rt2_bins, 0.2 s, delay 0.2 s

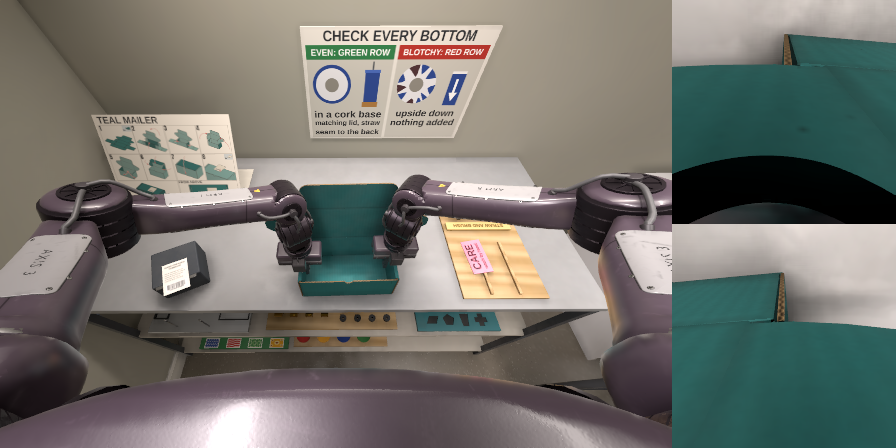R 463 -154 32, 1 0 -100, 3 -100 0, 9. L 445 91 32, 1 0 -100, 2 -100 0, 10. Base. Head 0 54. Camera 126 -1 705, 58 0 -82, 0 -100 0

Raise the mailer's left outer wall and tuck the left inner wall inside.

0 128 128 128 128 128 128 199 128 128 128 128 128 128 200 128 128 128 128 128
